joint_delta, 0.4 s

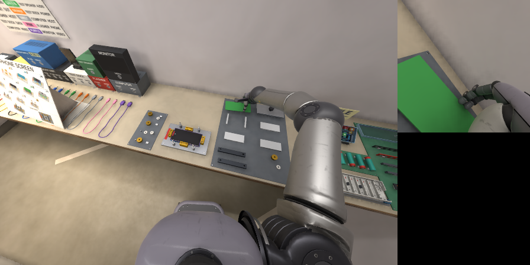R joints 102 27 34 59 100 24 -134, 678 -240 22, 1 0 -100, 99 -14 1, 54, tips 11 6 105, 20 72 106, 6 74 105, -8 34 52. Torso joints 763. Base. Head 2 58. Camera 119 2 598, 53 2 -85, 4 -100 0

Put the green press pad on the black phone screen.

R555513496550493527511485t503531495i499485499m500486498r500500497 B500500500
